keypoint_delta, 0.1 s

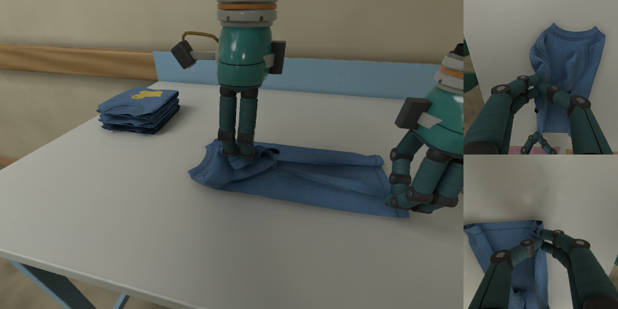R 232 213 203, 0 100 0, -23 0 -97, 0, tips 0 -6 143, 12 7 145, -12 7 145. L 15 163 252, 0 100 0, 24 0 97, 0, tips 0 5 143, 12 -8 145, -12 -7 145. Base. Head 14 35. Camera 1055, 0 58 81, 100 0 0

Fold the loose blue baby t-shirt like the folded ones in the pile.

R501502506t500509496i500493496m500492497 L504506516t500491496i500509496m500509497 B500500500
